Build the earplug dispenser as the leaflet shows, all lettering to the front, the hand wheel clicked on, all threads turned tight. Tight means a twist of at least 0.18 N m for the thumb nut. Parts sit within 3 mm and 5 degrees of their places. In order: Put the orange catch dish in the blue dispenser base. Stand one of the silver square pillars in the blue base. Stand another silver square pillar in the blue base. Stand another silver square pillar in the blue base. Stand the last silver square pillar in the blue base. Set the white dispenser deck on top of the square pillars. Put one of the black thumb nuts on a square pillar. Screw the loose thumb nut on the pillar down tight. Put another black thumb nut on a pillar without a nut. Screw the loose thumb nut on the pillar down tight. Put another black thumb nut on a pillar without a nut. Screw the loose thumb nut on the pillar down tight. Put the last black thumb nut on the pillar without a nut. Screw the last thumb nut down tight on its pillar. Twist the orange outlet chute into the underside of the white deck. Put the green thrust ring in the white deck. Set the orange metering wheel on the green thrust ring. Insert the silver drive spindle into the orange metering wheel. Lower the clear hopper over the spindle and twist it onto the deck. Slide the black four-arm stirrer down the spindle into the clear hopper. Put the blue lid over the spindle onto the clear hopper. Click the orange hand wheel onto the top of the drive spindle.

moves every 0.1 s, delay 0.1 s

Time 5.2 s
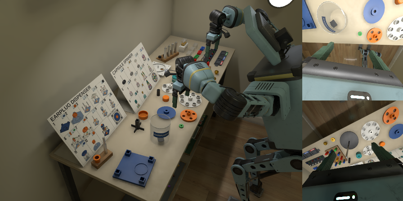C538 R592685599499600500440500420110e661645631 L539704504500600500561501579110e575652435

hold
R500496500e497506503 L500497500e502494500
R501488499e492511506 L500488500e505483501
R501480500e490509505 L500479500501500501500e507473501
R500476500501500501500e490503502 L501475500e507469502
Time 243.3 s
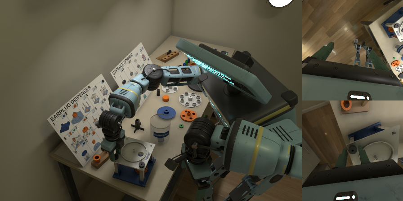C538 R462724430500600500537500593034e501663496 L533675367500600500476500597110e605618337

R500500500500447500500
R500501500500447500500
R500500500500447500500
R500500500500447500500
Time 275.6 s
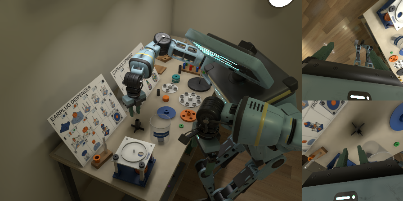C538 R481722500500600500580500560030e514655566 L545675391500600500475500597110e616618359

B470464500
B469462500
B469462501
B468461501
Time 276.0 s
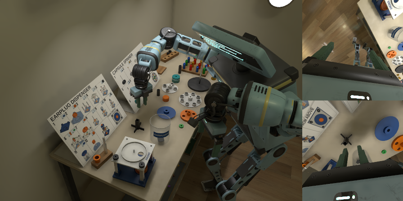C538 R489722518500600500580500560030e522655584 L554675410500600500475500597110e625618378

B468461500
B468461500
B468461501
B469462501
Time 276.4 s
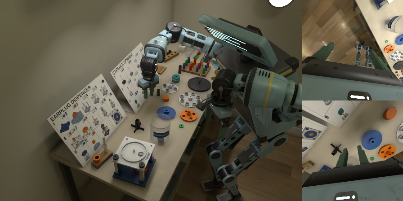C538 R500722541500600500580500560030e533655608 L564675432500600500475500597110e636618402

B470464500
B471465500
B472467501
B474469501
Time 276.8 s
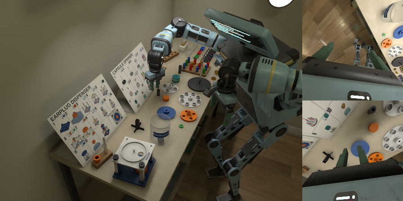C538 R508722558500600500580500560030e541655626 L573675450500600500475500597110e645618421

B477472500
B479474500
B481477500
B483480501
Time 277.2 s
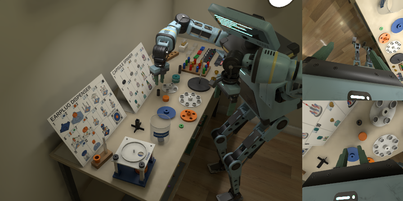C538 R514722572500600500580500560030e548655640 L579675464500600500475500597110e651618434

B486483500
B489486500
B492490500
B495494500
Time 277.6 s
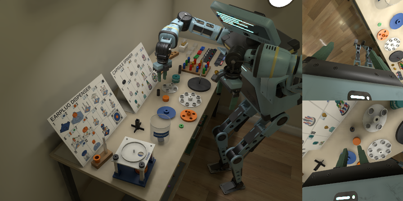C538 R517722579500600500580500561030e551655647 L582675471500600500475500597110e654618441

hold
hold
hold
hold
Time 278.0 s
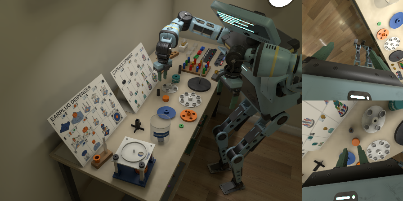C538 R518722580500600500580500561030e551655648 L583675471500600500475500597110e655618442

hold
R502501512500496500500
R503502525500492500500
R505503540500488500500
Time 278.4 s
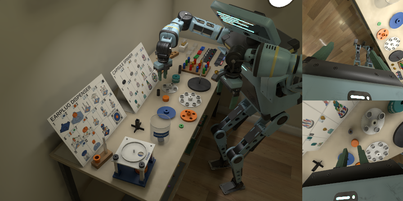C538 R518723583500600501577500564030e552655649 L582675471500600500475500597110e655618442

R507503550500484500500
R508503555500482500500
R508504556500482500500
R508504555500482499500e529508541
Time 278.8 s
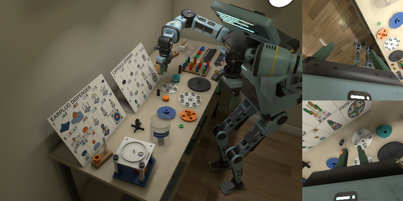C538 R521724607499600500557500582030e562660672 L583675471500600500475500597110e655618442

R507504555500482499500e530508537
R508504555500482500500
R508504556500482500500
R508504555500482500500
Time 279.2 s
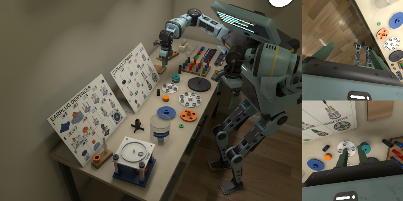C538 R524726632500600500533501594030e576665688 L583675471500600500475500597110e655618442

R507504555501482500500
R507504555501482500500
R508504555500482499500
R508504555500482499500
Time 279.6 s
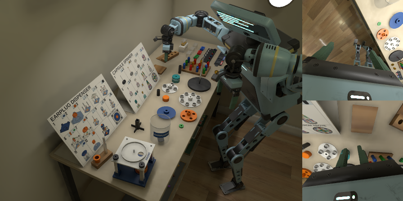C538 R527728655500600500507500600030e591672699 L583675471500600500475500597110e655618442

R507504555500482500500
R508504555500482500500
R508504555501482500500
R507504555501482500500
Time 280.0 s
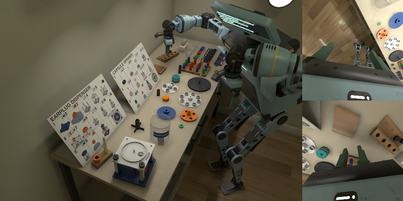C538 R530730679500600500480500598030e603677704 L583675471500600500475500597110e655618442

R507504555500482500500e518510504
R508504555500482500500e515511502
R508504555500481500500
R507503555500481500500
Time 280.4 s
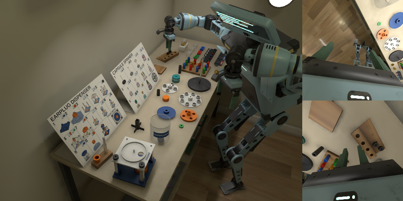C538 R533731700500600499458501591030e609680705 L582675471500600500475500597110e655619442

R508505556501482500500
R507507554501482500500
R507512551500483500500
R505524540500486500500
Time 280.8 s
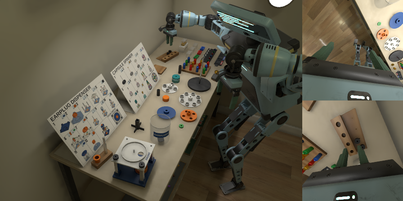C538 R536735727500600499433501574030e610680705 L583675471500600500475500597110e655618442

R503534529501490501500
R501531518501494501500
R501520511501497500500
R500509505
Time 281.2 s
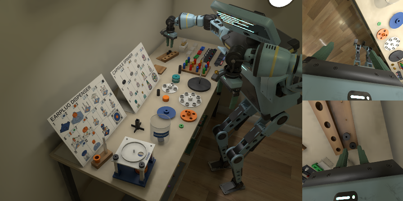C538 R537747736500600500425500567030e606679704 L582675471500600500475500597110e655618442

R500503501
hold
hold
R502510500
R505519500
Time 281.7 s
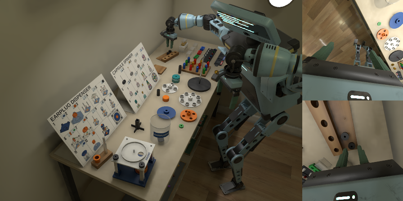C538 R537748736500600500425500567030e606679704 L583675471500600500475500597110e655618442

R504522500
R502518500
R501510500
R500503499
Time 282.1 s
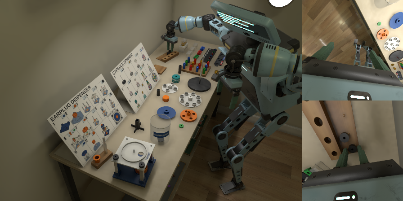C538 R539756736500600500426500567030e605679704 L582675471500600500475500597110e655618442

hold
R500500500
R500500500500499501485
hold
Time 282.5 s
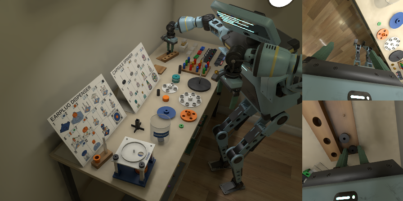C538 R539757736500600500425500567030e605679704 L583675471500600500475500597110e655618442

R500500500500500500500
hold
hold
hold
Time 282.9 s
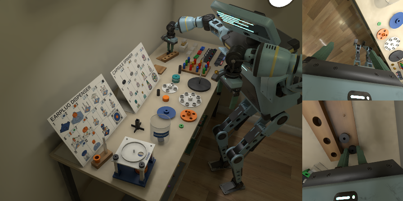C538 R539757736500600500425500566024e605679704 L582675471500600500475500597110e655618442

R500489500
R500476499
R500462495499498500500
R500454489499496499500
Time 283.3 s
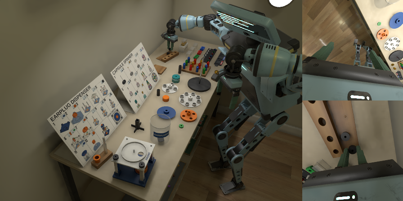C538 R539750736499600500425500566024e607679705 L582675471500600500475500597110e655618442

R500453480500494499500
R499459469500490499500e511504501
R499474458500486499500
R499488449500484500500
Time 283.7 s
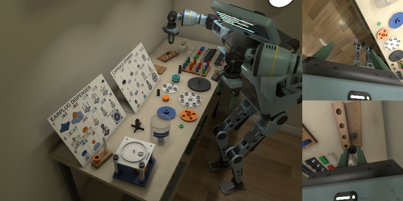C538 R538731726500600500417500556024e613680706 L583675471500600500475500597110e655618442

R500496445499482499500
R500497443499482499500
R499497443499482500500e497501499
R499497444499482500500e494501499
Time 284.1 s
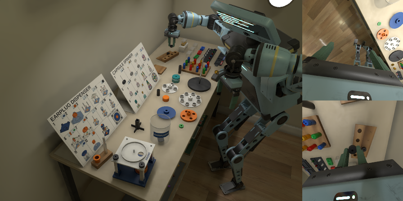C538 R539728699500600501405500530024e615681706 L583675471500600500475500597110e655618442

R499497444499482499500e489498498
R499497444499482499500
R499497444499482500500
R500497444499482500500
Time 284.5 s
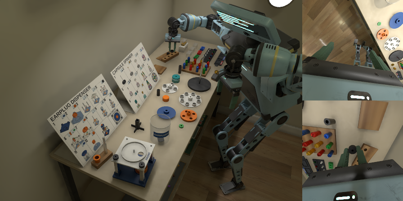C538 R539727676500600501400500504024e609679705 L582675471500600500475500597110e655618442

R499497444499482500500
R499497445499482499500
R499496445499482499500
R499496446499482500500
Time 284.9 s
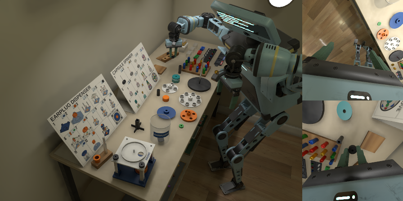C538 R539725652501600500403501477024e597674701 L582675471500600500475500597110e655618442

R499496446500482500500
R499496445500482500500e462484479 Le501500500
R499496444499482500500e462483476
R499496445499482500500e462483471
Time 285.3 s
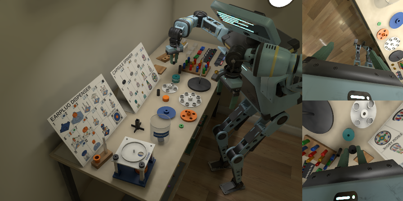C538 R538723628500600500413500451024e581668692 L582675471500600500475500597110e655618442

R500497446500482500500
R499496446500483500500
R499496445499483500500
R499497445499482500500
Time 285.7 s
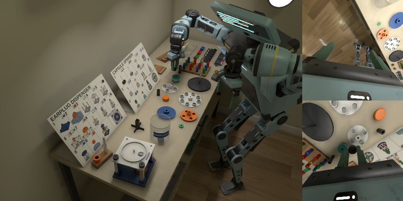C538 R539722604500600501428501430024e565663676 L582675471500600500475500597110e655618442

R499497449499483500500e472491457
R499497453499485500500e477490459
R499497465499489500500
R500498478500492500500
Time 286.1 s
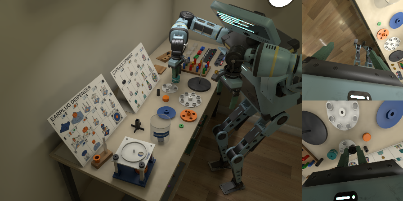C538 R538721584501600500446501416024e555659659 L582675471500600500475500597110e655618442

R500500490
hold
hold
hold
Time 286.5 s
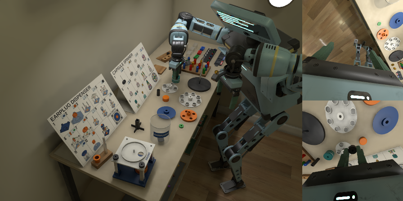C538 R538721582501600501448501414024e553659657 L582675471500600500475500597110e655618442

B501501500
B503504500
B507509500
B511513500
R500500498500500500500 B514517500
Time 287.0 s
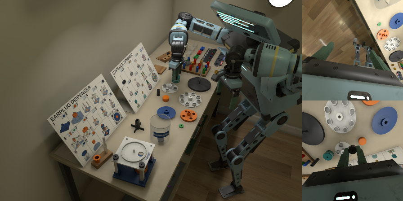C538 R537720579500600500448500414024e552659653 L581675469500600500475500597110e653618438

B517521500
B520524500
B523528499
B526531499
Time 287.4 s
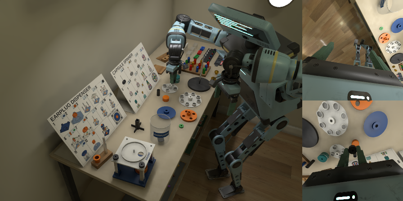C538 R532720568500600500448500414024e547659641 L576675458500600500475500597110e647618426

B528533500
B529535500
B530536500
R500500500 B531537500
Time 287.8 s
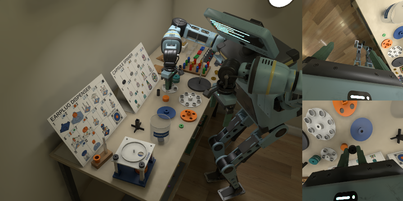C538 R524721551500600500448500414024e538659623 L568675440500600500475500597110e639618408

B531538500
B531538499
B531538499
B530537500
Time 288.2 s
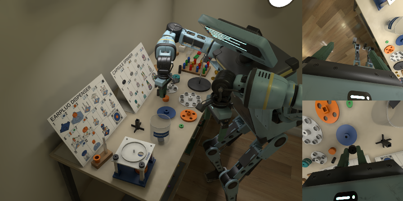C538 R515721531500600500448500415024e530659604 L559675421500600500475500597110e630618389

B529535500
B527532500
B525530499
B523527499
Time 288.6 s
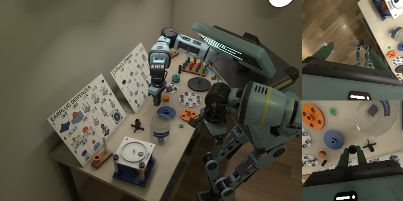C538 R507721514500600500448501415024e522659587 L551675403500600500475500597110e622618372

B520524500
B517520500
B513517500
B510512500
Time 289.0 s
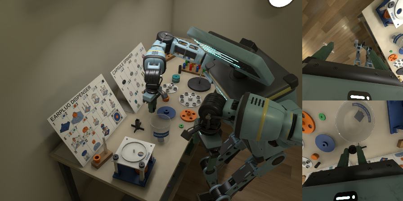C538 R502721503500600500448501415024e518659579 L546676393500600500475500597110e618618363

B507508500
hold
hold
hold
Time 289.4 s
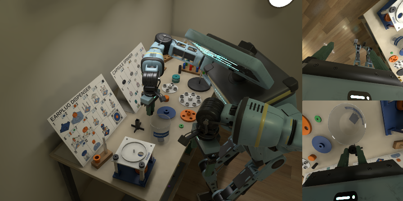C538 R500721499501600500448501415024e516659574 L543676388500600500475500597110e616618359

hold
hold
hold
hold
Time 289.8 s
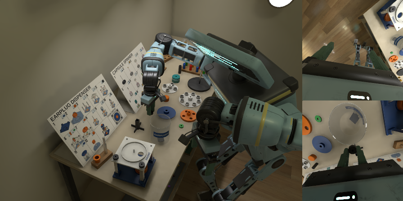C538 R500721499500600500448500415024e516659574 L544675389500600500475500597110e616618359

hold
R500499490500497500500
R500498479500493500500
R500497465500489500500
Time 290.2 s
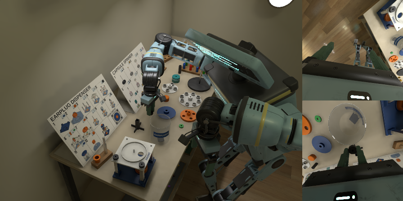C538 R500720498500600500449500414024e515659573 L544675389500600500475500597110e616618359

R500497455500486500500
R500496450500484500500e488496452
R500496449499483501500e492496452
R500495448499483501500e494497451
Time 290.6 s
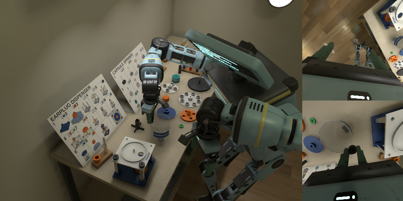C538 R501719477501600501470501404024e509658550 L544675388500600500475500597110e616618359

R501496449499484500500
R500496453499485500500
R500497458499487500500
R500497469499490501500
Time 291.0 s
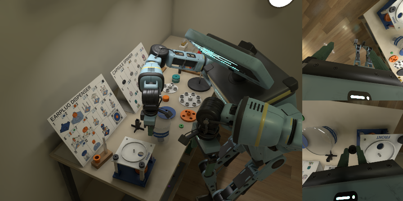C538 R501717458500600500491500400024e509658535 L544675388500600500475500597110e616618359

R500499481500493501500
R500500491
hold
hold
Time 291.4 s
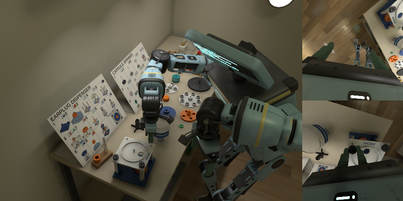C538 R501717449500600500502500400024e510659525 L544675388500600500475500597110e616618359

hold
R501507501499500500500
R501514502499500499500
R501516502
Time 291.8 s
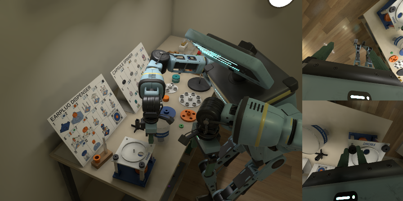C538 R501719449500600499502499400024e510661526 L544675389500600500475500597110e616618359

R500513501
R500507500
hold
hold
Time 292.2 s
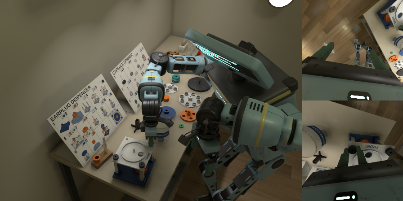C538 R501723449501600499502499400024e509663526 L544675389500600500475500597110e616618359

R500501500
R500503500
R501505500
R501505500
R500503500
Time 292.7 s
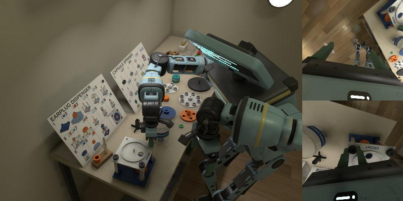C538 R502724449501600499502499400024e509663526 L544675389500600500475500597110e616618359

R500500500
hold
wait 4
R500500500500522500500
R500500500500545500500
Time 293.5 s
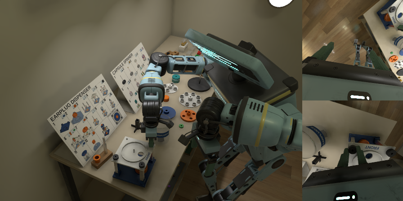C538 R502724449500600499489499401024e509663526 L544675389500600500475500597110e616618359

R500500500500553500500
R500500500500554500500
R500500500501554500500e502491497
R500500500501554500500
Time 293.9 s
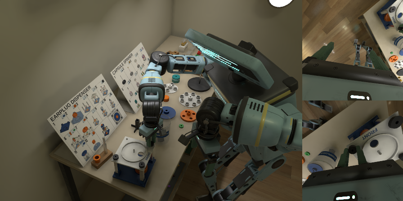C538 R502724449500600499421500438024e510661526 L544675389500600500475500597110e616618359

R500500500500554500500
R500500500500554500500
R500500500501554500500
R500500500501554500500e502491497
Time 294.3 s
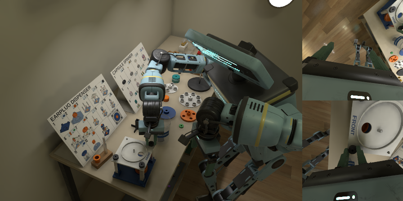C538 R502724449500600499400500504024e510659525 L544675389500600500475500597110e616618359

R500500500500555500500
R500500500500554500500
R500500500500554500500
R500500500500554499500e503491498
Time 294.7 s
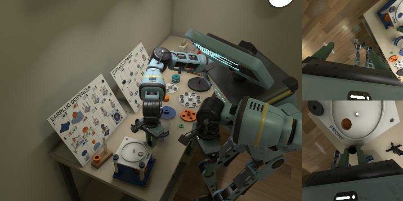C538 R502724449500600500442500581024e511655524 L544675389500600500475500597110e616618359

R500500500500554499500
R500500500500554500500
R500500500501555500500
R500500500501555500500
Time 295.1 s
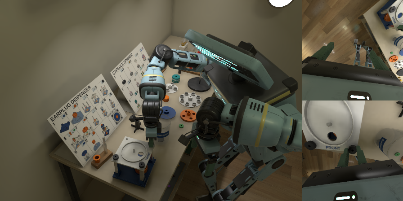C538 R502724449500600500509500600024e512652524 L544675389500600500475500597110e616618359

R500500500500554500500e505487496
R500500500500554500500
R500500500501554500500
R500500500500551500510
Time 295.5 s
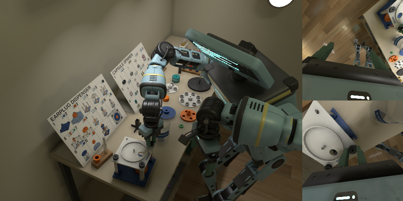C538 R502724449500600500584500554024e515646521 L544675389500600500475500597110e616618359

R500500500500532500500
hold
hold
R500500500500496500500
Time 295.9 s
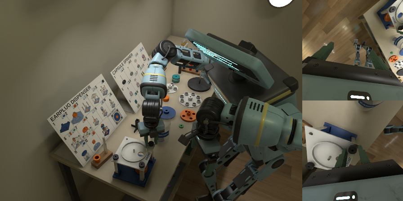C538 R502724449500600500596500528034e516644521 L544675389500600500475500597110e616618359

R500500500500478500500
R500500501500457500500
R500500501500448500500
R500500500500446500500
